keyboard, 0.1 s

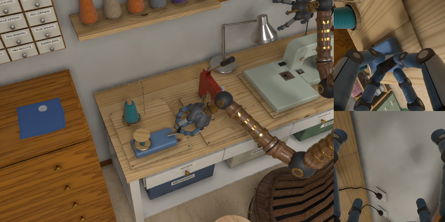R 704 1028 1664, -23 61 75, 49 -60 64, 195, tips 0 -110 179, 109 0 179, 0 109 179, -109 0 179. L 68 1249 998, -63 77 11, 65 45 61, 30, tips 0 25 179, 25 0 179, 1 -24 179, -25 0 179. Camera 1358, 0 75 66, 100 0 0

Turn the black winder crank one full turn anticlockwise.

R> s1 L> a6 w10 x2
